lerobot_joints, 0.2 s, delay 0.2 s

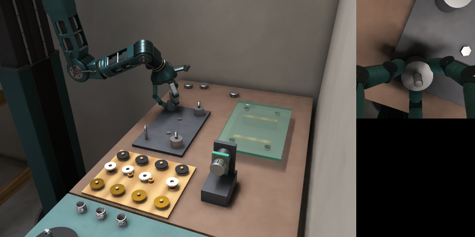R joints -4 2 112 40 -92 106, 440 97 46, 22 3 -97, -11 -99 -5, 32, tips 0 -23 152, 22 13 152, -21 12 152. Torso joints 744. Base. Camera 872 -921 619, -32 80 -51, 93 35 -3
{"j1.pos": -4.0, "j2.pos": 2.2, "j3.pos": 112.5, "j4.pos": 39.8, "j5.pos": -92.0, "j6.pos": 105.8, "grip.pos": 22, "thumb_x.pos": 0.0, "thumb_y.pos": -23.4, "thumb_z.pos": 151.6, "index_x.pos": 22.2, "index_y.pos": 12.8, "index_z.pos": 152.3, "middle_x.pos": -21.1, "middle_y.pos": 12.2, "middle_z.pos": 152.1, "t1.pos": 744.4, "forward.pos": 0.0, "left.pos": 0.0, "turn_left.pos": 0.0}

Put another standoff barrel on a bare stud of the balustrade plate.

{"j1.pos": -4.0, "j2.pos": 1.8, "j3.pos": 111.2, "j4.pos": 39.8, "j5.pos": -90.4, "j6.pos": 104.5, "grip.pos": 12, "thumb_x.pos": 0.0, "thumb_y.pos": -10.9, "thumb_z.pos": 146.5, "index_x.pos": -0.3, "index_y.pos": 2.8, "index_z.pos": 141.9, "middle_x.pos": 0.9, "middle_y.pos": 4.7, "middle_z.pos": 141.6, "t1.pos": 744.4, "forward.pos": 0.1, "left.pos": 0.0, "turn_left.pos": 0.0}
